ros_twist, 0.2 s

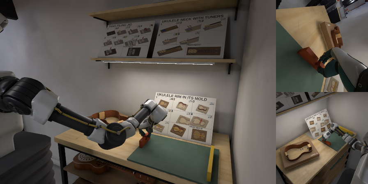R 544 -460 930, 42 -7 -91, 17 99 0, 12, tips 15 33 124, 24 59 126, 7 60 126, -10 40 63, -21 40 57. Base. Camera -377 -691 1414, 93 29 -21, 30 -95 0

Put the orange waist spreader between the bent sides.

twist: {linear: {x: 0.001, y: 0.001, z: 0.066}, angular: {x: 0.00, y: 0.00, z: 0.00}}
gripper: {position: 0.000}
thumb: {thumb_x: 0.000, thumb_y: 0.000, thumb_z: 0.000}
index: {index_x: 0.000, index_y: 0.000, index_z: 0.000}
middle: {middle_x: -0.002, middle_y: -0.005, middle_z: -0.001}
ring: {ring_x: 0.000, ring_y: 0.000, ring_z: -0.005}
little: {little_x: -0.002, little_y: -0.001, little_z: -0.006}
cmd_vel: {linear: {x: 0.000, y: 0.000}, angular: {z: 0.00}}
